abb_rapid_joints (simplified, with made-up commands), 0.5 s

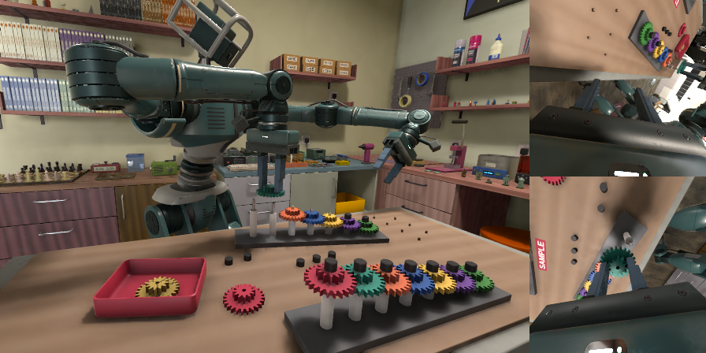R joints 95 49 -90 115 -85 92 -20, 408 -186 144, -1 0 -100, -100 8 1, 32. L joints 89 16 -104 18 141 -104 -25, 586 181 136, -33 -59 -74, -38 -64 67, 60. Torso joints 426. Base. Camera 697 -660 278, -53 82 -20, 84 55 2
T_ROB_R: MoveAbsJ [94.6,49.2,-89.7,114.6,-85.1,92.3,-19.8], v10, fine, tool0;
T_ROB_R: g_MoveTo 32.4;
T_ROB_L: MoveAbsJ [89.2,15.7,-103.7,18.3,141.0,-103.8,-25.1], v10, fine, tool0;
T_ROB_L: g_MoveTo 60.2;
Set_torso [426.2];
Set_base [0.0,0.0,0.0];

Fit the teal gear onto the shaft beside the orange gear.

T_ROB_R: MoveAbsJ [93.0,47.9,-90.4,113.7,-87.0,90.6,-19.5], v40, fine, tool0;
T_ROB_R: g_MoveTo 0.0;
Set_base [0.0,-0.2,0.0];
